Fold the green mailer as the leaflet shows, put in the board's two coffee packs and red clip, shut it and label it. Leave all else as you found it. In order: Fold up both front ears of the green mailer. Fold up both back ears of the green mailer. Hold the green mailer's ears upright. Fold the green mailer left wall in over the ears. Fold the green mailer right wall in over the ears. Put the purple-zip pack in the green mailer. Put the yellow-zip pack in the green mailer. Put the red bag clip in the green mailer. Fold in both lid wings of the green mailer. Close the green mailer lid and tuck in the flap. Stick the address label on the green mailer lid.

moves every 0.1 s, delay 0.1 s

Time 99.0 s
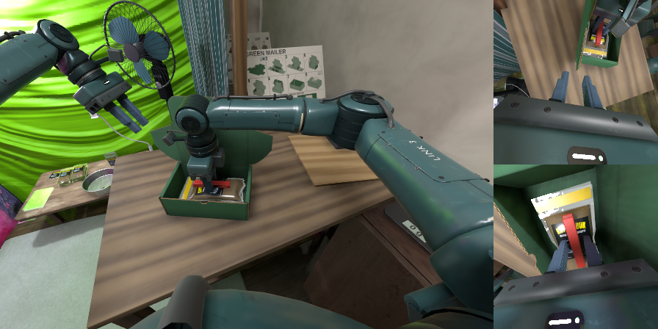C541 R476597340500600507507493600030e551541328 L434564359552585494490500401026e409529288 E486541

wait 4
R500498500
R500490500
R502479499500500500496
R510468495500500502500
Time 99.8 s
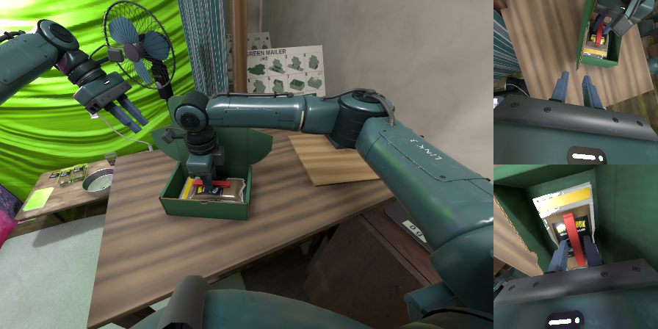C541 R476594340501600507507493600030e551541328 L434564359552585494490500401026e409529288 E486541

R520463491501500505500e531481499
R534467489501500509500
R544475489499500511500
R548479492498500512500
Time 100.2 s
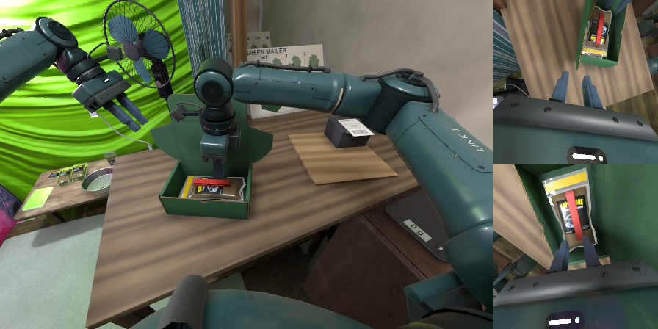C541 R487579336491599508507492599026e563533327 L434563359552585494490500401026e409528288 E486541

R548480495498499513500
R547479503498499514500
R546479511498499515500
R545478517498499515500e552505467
